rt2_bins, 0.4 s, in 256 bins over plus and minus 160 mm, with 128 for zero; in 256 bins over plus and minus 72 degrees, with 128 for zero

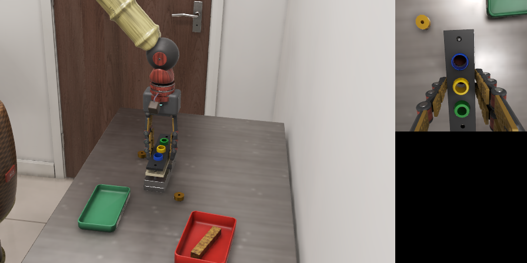R 649 -16 77, 1 0 -100, -100 6 -1, 47. Camera 821 -1220 747, -6 89 -45, 99 9 5

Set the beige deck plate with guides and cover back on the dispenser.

0 128 128 126 128 128 128 175
